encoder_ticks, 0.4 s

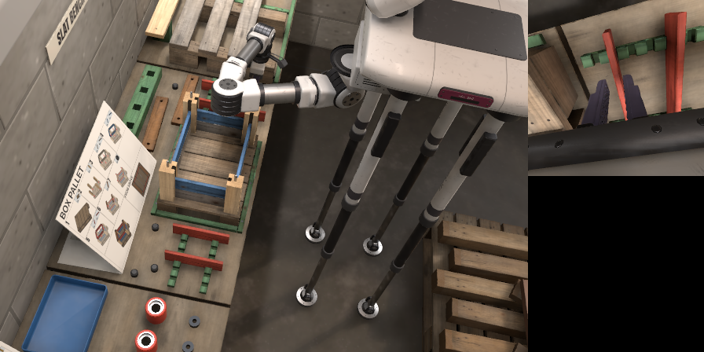R joints -30 93 99 134 94 82 76, 519 -203 97, 0 0 -100, 0 100 0, 20. Torso joints 684. Base. Camera 413 1268 1583, 0 -59 -81, -98 -17 12
1705,3101,3173,3570,3123,2980,2916,20,684,0,0,2048

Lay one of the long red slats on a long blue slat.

1698,3091,3169,3519,3120,2986,2972,20,682,0,0,2048
